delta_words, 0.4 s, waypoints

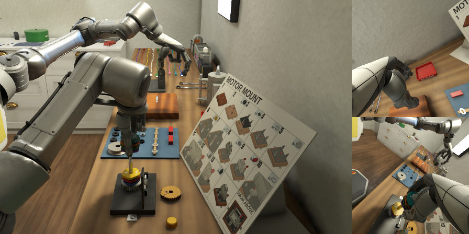R -110 390 715, 0 100 2, -3 -2 100, 41, tips 14 21 134, 26 78 135, 7 79 135, -11 47 60. L -3 331 1175, 2 100 0, -98 2 -21, 63, tips 12 -11 134, 26 -90 135, 7 -91 135, -11 -43 71. Base. Camera 536, 1 40 92, 100 -2 0

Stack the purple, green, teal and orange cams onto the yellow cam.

R left 2 down 9 away 3 tipaway 1 close 15t501512498i499494499m500495499r500500500 L near 1 open 1t500500500i500500500m500499500r500500499 B500500500
